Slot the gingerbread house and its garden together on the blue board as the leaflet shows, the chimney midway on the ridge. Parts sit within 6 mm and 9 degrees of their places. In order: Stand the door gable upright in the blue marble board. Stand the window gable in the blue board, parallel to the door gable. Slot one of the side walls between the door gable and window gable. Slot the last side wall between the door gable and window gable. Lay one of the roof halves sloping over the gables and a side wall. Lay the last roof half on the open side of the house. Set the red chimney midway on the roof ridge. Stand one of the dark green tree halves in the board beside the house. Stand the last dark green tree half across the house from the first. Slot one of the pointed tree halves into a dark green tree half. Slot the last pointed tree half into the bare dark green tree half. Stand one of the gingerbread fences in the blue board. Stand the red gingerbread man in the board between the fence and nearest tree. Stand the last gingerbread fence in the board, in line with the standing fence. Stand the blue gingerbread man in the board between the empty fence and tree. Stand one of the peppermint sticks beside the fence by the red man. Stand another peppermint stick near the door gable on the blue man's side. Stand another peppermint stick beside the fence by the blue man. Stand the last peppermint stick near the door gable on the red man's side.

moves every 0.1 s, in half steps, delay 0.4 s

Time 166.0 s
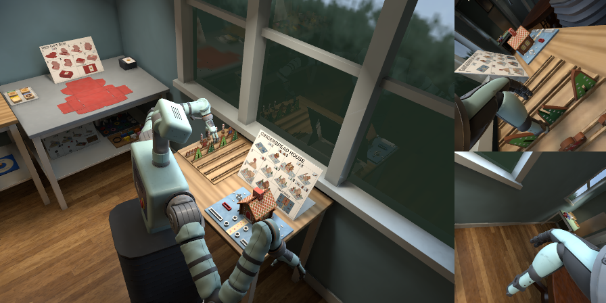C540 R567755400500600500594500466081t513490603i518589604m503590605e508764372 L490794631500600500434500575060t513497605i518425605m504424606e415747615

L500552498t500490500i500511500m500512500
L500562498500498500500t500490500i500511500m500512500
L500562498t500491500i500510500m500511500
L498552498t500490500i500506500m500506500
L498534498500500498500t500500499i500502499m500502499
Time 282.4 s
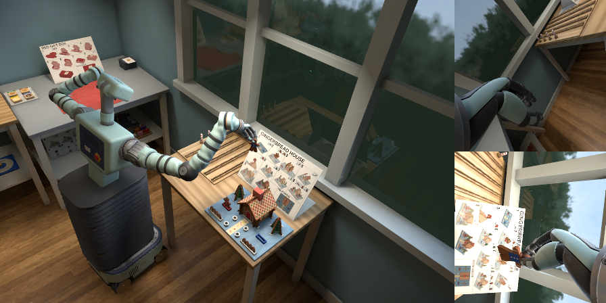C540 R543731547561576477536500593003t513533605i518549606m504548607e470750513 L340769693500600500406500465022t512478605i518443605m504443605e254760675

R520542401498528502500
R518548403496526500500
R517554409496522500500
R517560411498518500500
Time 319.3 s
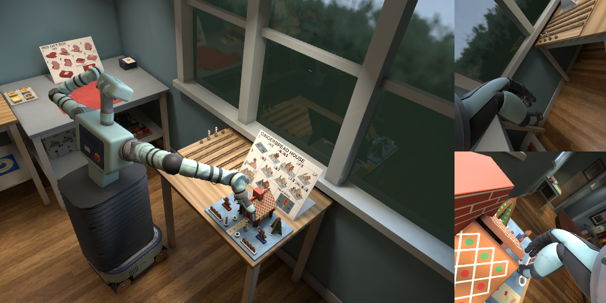C540 R540798490496600499566501425026t512520604i518559605m504559605e455731503 L340769693500600500406500465022t512478605i518443605m504443605e254760675

Re497522490
hold
hold
R496498498
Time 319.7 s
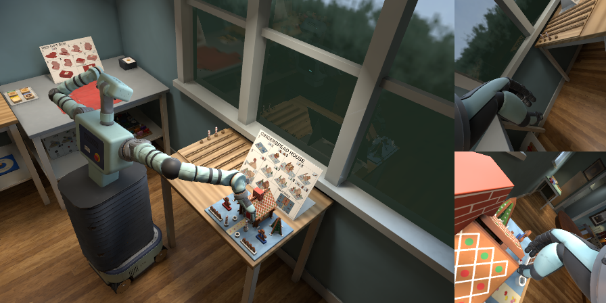C540 R540798490496600498566501425026t512520604i518559605m504559605e454735500 L340769693500600500406500465022t512478605i518443605m504443605e254760675

hold
hold
R480480498
R458462501
R441448515e445498462
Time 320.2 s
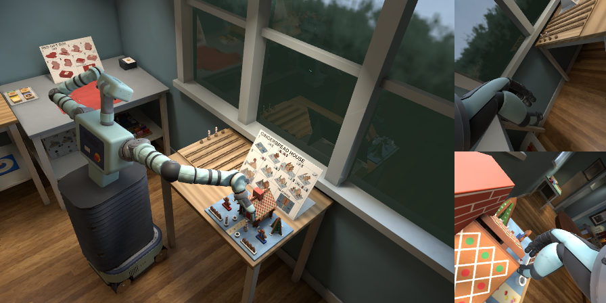C540 R540798490496600498566501425026t512520604i518559605m504559605e453738499 L340769693500600500406500465022t512478605i518443605m504443605e254760675

R431444533e445498464
R432444553500496500500e453492476
R438450568500492500500e464490484
R446458583500488502500e477490493
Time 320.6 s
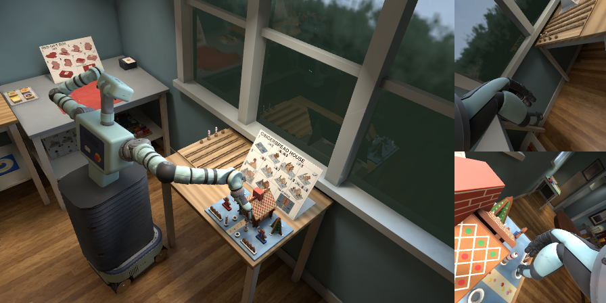C540 R535793490496600498566501424026t512520604i518559605m504559605e449737496 L340769693499600500406499465022t512478605i518443605m504443605e254760675

R453462590502486502500e490488499
R457468592502484502500e498490504
R459472596502484502500e509490507
R462478599502482502500e520490512
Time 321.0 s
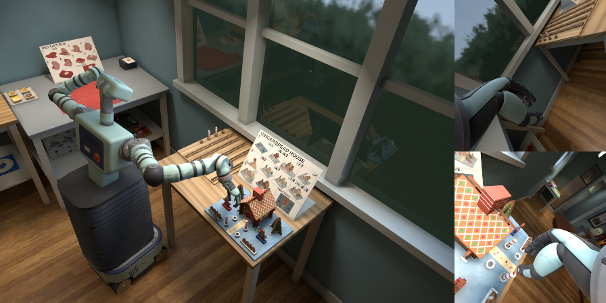C540 R521782503498600498569500427026t512520604i518558605m504559605e438736490 L340769693499600500406499465022t512478605i518443605m504443605e254760675

R466480601502482500500e526490517
R468482603502480500500e535492524
R470484602502480502500e544494529
R470486604502480502500e550496534
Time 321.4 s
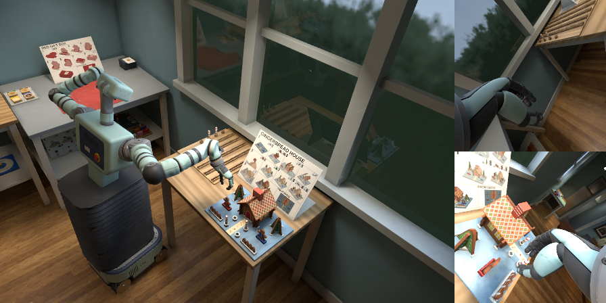C540 R512776523498600498577500436026t512520604i518558605m504559605e437734490 L340769693499600500406500465022t512478605i518443605m504443605e254760675

R472490604502480502500
R474492604502478500500
R474492604502478500500
R476494602502480500500
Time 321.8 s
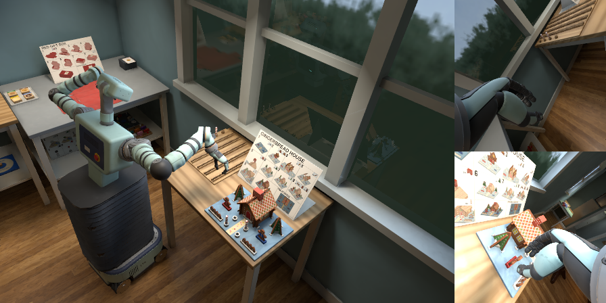C540 R506773545499600498585500448026t512520604i518558605m504559605e444732495 L340769693500600500406500465022t512478605i518443605m504443605e254760675

R478496601502480500500
R478496603502478500500
R478498603502478500500
R480500603502478500500
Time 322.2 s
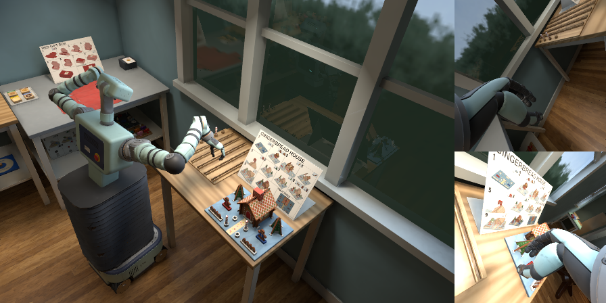C540 R501771568499600498592500462026t512520604i518558605m504559605e456732504 L340769693500600500406500465022t512478605i518443605m504443605e254760675

R480502603502478500500e543512585
R480502601502480500500
R482502601502480500500
R484506603502480500500
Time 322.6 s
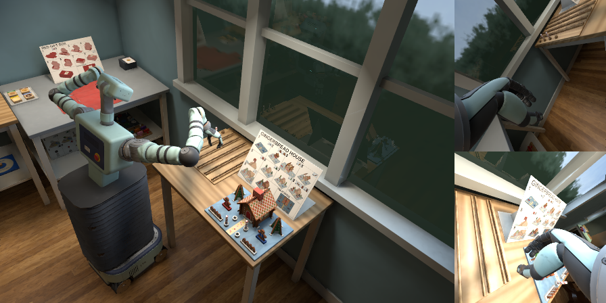C540 R496771591500600498597500477026t512520604i518558605m504559605e470735520 L340769693500600500406500465022t512478605i518443605m504443605e254760675

R486510602502480500500
R488512600502480500500
R488514600504482500500
R490516600504482498500
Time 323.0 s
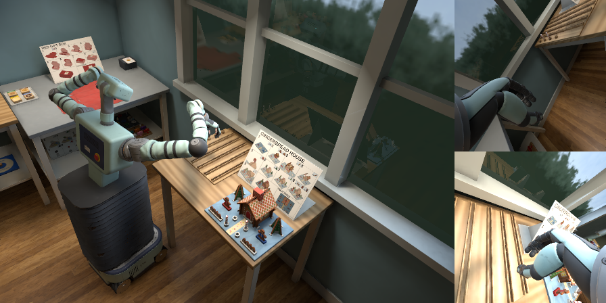C540 R493772612500600499600500491026t512520604i518558605m504559605e478738540 L340769693500600500406500465022t512478605i518443605m504443605e254760675

R494520599502482498500
R498526599502484500500e487548590
R500530597504486500500e482552583
R507538594504490498500e474550582
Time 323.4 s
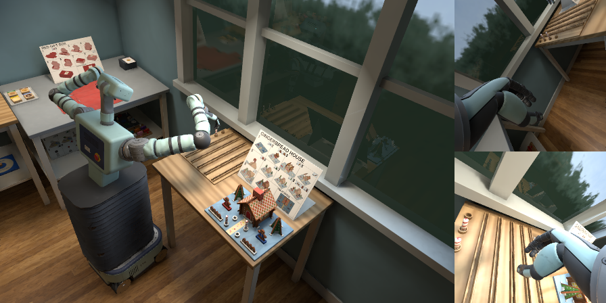C540 R490776638500600499600500507026t512520604i518558605m504559605e481743561 L340769693500600500406500465022t512478605i518443605m504443605e254760675

R515544587502494498500
R523552574
R529556555
R528552531
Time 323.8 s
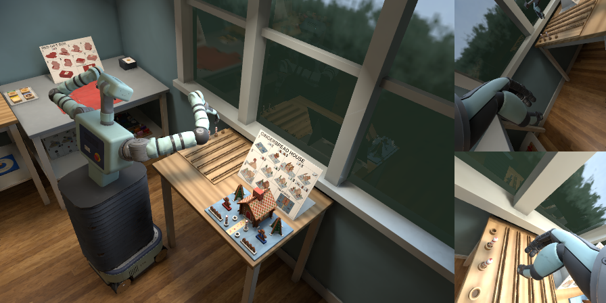C540 R490782660500600499598501518026t512520604i518558605m504559605e478751580 L339770693500600500406500465022t512478605i518443605m504443605e254760675

R524544511
R514524500
hold
hold
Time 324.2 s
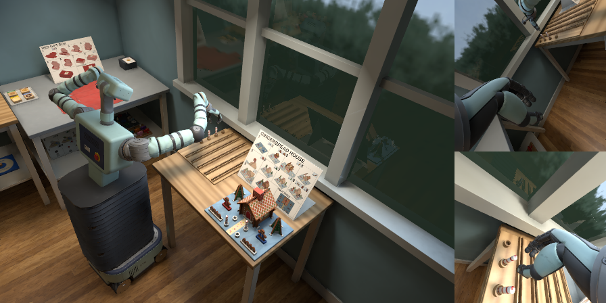C540 R494794675500600499598501520026t512520604i518558605m504559605e471760595 L339770693500600500406500465022t512478605i518443605m504443605e254760675

hold
hold
R502498496
R503498494
hold
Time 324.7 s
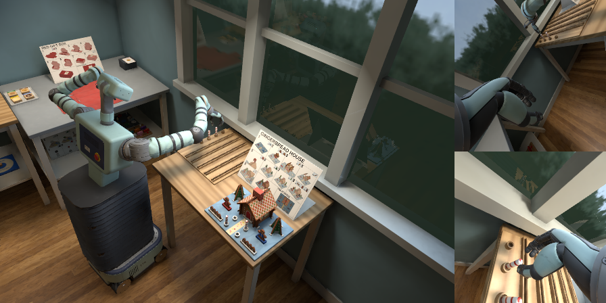C540 R496799676500600500598500520026t512520604i518558605m504559605e470763597 L339769693500600500406500465022t512478605i518443605m504443605e254760675

hold
hold
Re496514502
Re491536507
Re485552512
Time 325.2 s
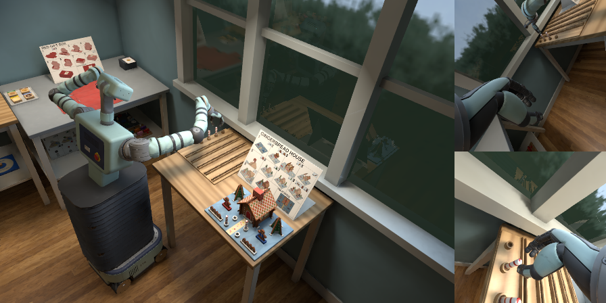C540 R497799676500600500598500520026t512520604i518558605m504559605e470763596 L339769693500600500406500465022t512478605i518443605m504443605e254760675

Re480554515
Re474552517
Re470548520
R500498496e466546522
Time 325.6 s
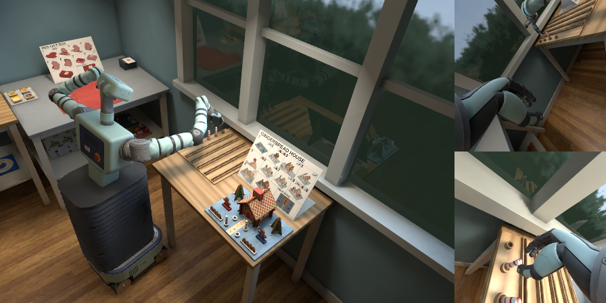C540 R497799676500600500598500520026t512520604i518558605m504559605e469767597 L339770693500600500406500465022t512478605i518443605m504443605e254760675

Re472534518
hold
hold
hold
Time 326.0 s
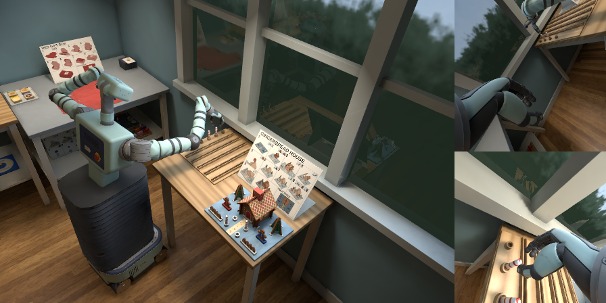C540 R497799676500600500598500520026t512520604i518558605m504559605e464778600 L339769693500600500406500465022t512478605i518443605m504443605e254760675

R500518498
R498540498502498500500
R498546498
R500538498
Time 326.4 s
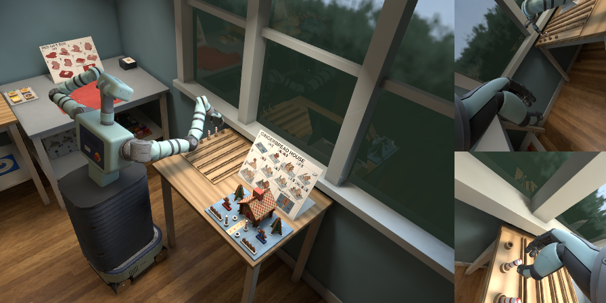C540 R497799676500600500598500520026t512520604i518558605m504559605e461782602 L339769693500600500406500465022t512478605i518443605m504443605e254760675

R500522498
hold
hold
hold
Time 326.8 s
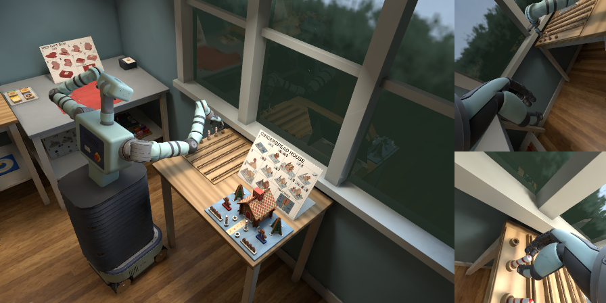C540 R497807676500600500598499520026t512520604i518558605m504559605e461786601 L339770693500600500406500465022t512478605i518443605m504443605e254760675

hold
Rt501505500i500496500m500496500
Rt500504501i501496500m499496501
Rt500505501
Rt500505500i500497500m500496500
Rt501507500i500497500m500496500
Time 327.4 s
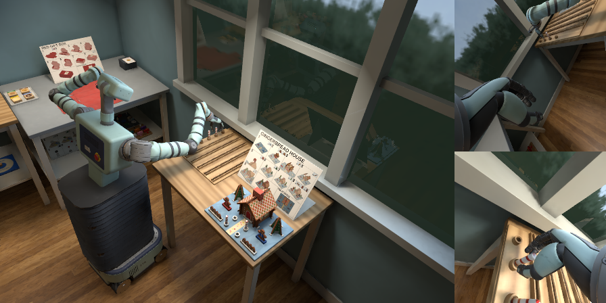C540 R497809676500600501598500521026t512520604i518558605m504559605e461787600 L339770693500600500406500465022t512478605i518443605m504443605e254760675

Rt501507499i500497500m500496500
Rt501505500i500497500m500496500
Ri500497500m500496499
Rt500501500i499497500
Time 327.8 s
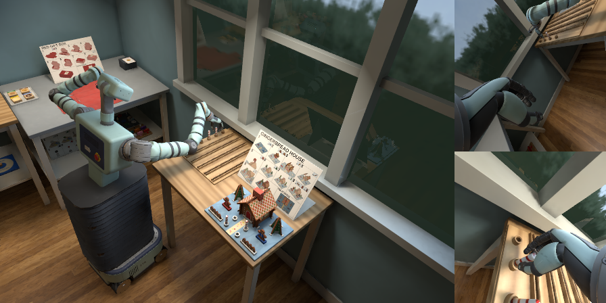C540 R497809677500600501598500521016t513526605i518554606m503554606e461787600 L339769693500600500406500465022t512478605i518443605m504443605e254760675

Rt500502499i499496499m500496499
Rt499503499i499496500m501495499
Rt499505498
R500494496t499507498i500496500m501496499
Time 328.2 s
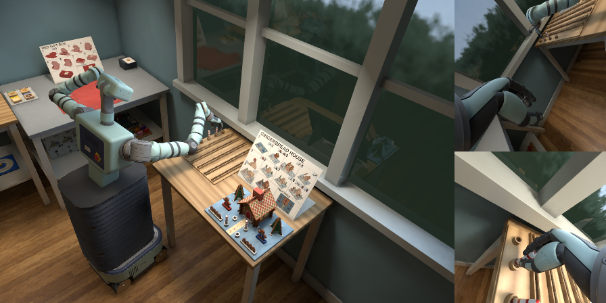C540 R497809677500600501598500521007t514531605i518551606m503550606e461787600 L339770693500600500406500465022t512478605i518443605m504443605e254760675

R500484496t499508498i500495499
R500470498t499510497i501498499m500496498
R498464498t499511497i501502500m499496498
R498464496
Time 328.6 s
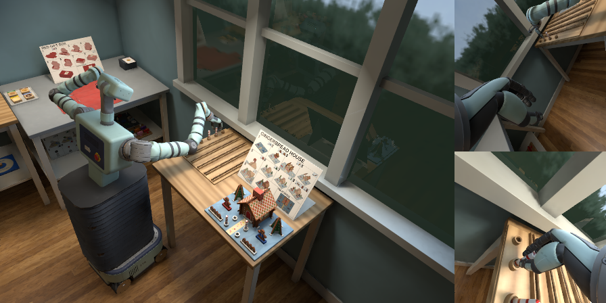C540 R497809676500600501598500521006t513530605i517549606m504548606e461787600 L339769693500600500406500465022t512478605i518443605m504443605e254760675

R500476496t498501499i499499499m500499499
Rt497499500
R500496496t496497500i498497499
Rm501497498
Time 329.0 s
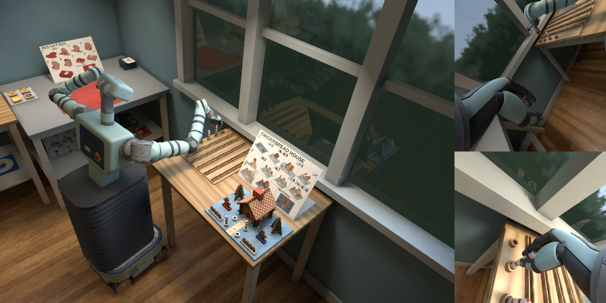C540 R497804677500600501598500521004t513532604i519550606m503549606e461785601 L339770693500600500406500465022t512478605i518443605m504443605e254760675

R500492496t498501500m501496498
R501474492t500505499m501495498
R502452482
R505440459
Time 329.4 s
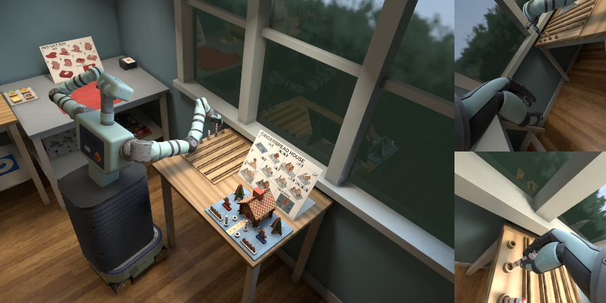C540 R497802676500600501598500520007t511530605i517549606m503549606e461784602 L339770693500600500406500465022t512478605i518443605m504443605e254760675

R510436434
R514442416m499500500e518512468
R517450405t502507498e516522466
R516460399t502509498e516524462
